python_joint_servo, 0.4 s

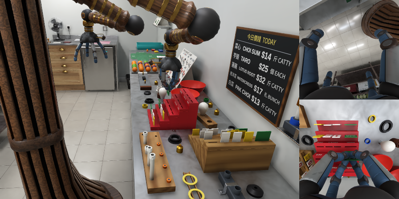R joints 34 69 -106 104 65 -80 54, 591 -61 190, 0 0 -100, 93 36 0, 5, tips 0 -12 179, 12 -1 178, -1 13 178, -12 1 179. L joints -23 63 109 139 -58 -98 -28, 299 504 278, 0 0 -100, 0 -100 0, 195, tips 0 110 179, 110 0 179, 0 -110 179, -110 0 179. Torso joints 619. Base. Camera -86 -1006 602, 46 79 -39, 87 -50 2
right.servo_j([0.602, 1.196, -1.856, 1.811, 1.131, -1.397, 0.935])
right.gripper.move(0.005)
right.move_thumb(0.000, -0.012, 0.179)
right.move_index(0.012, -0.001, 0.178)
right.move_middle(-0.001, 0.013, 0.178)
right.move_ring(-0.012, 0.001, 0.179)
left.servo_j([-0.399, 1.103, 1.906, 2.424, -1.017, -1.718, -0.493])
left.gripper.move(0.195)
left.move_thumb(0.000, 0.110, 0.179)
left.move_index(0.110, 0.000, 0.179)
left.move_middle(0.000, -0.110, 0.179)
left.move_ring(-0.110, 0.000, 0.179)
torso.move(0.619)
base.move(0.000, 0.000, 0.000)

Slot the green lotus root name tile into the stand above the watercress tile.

right.servo_j([0.598, 1.184, -1.865, 1.793, 1.122, -1.390, 0.928])
right.gripper.move(0.000)
right.move_thumb(0.000, 0.000, 0.171)
right.move_index(-0.003, 0.002, 0.169)
right.move_middle(0.000, -0.004, 0.168)
right.move_ring(0.007, -0.003, 0.168)
